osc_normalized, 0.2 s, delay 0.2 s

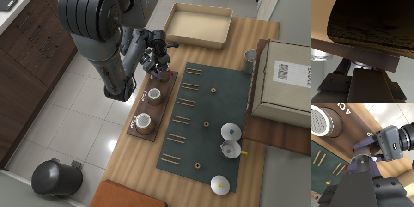R 37 63 113, 0 0 -100, -80 60 0, 36. L 36 62 49, 91 -33 -26, 34 94 1, 62. Base. Camera 322 -520 970, -26 38 -89, 93 34 -13

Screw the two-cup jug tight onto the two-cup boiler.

[0.000, 0.000, 0.000, 0.000, 0.000, 0.000, 0.45, 0.000, 0.000, 0.000, 0.000, 0.000, 0.000, -0.78, 0.000, 0.000, 0.000]
